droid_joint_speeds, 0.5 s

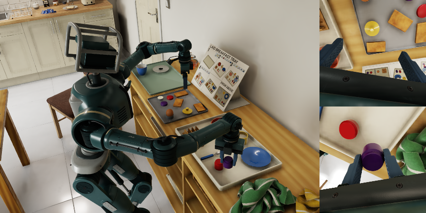R joints 94 29 -95 66 -86 87 -32, 584 -192 106, 1 1 -100, 94 -35 1, 41. L joints 103 66 -84 105 100 -105 41, 420 332 215, 0 0 -100, -1 100 0, 110. Torso joints 381. Base. Camera 383 -1080 976, -7 83 -55, 100 4 -6

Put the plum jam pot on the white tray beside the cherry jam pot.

[-0.18, -0.01, -0.05, -0.04, -0.08, -0.18, -0.02, 0.67, 0.00, 0.00, 0.00, 0.00, 0.00, 0.00, 0.00, 0.00, 0.000, 0.000, 0.000, 0.000]
